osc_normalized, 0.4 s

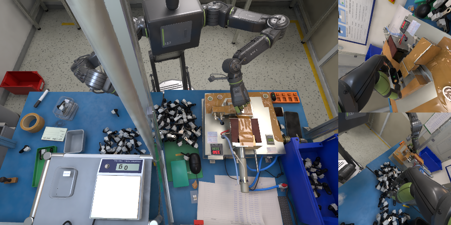R 396 -280 235, -2 0 -100, 9 100 0, 6, tips 15 32 125, 15 62 126, 7 43 74, -10 40 66, -21 39 59. L 528 219 149, 14 43 -89, -97 25 -3, 33, tips 15 -13 111, 15 -79 110, 6 -44 65, -10 -41 58, -22 -41 53. Base. Camera 863 -197 1014, -41 7 -91, 23 97 -3

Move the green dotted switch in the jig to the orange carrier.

[0.000, 0.000, 0.000, 0.000, 0.000, 0.000, 0.87, 0.000, 0.000, 0.000, 0.000, 0.000, 0.000, 0.000, 0.000, 0.000, 0.000, 0.000, 0.000, 0.000, 0.000, 0.000, -0.001, 0.003, 0.070, 0.000, 0.000, 0.000, 0.62, 0.000, 0.000, 0.000, 0.000, 0.000, 0.000, 0.000, 0.000, 0.000, 0.000, 0.000, 0.000, 0.000, 0.000, 0.000, 0.000, 0.000, 0.000]
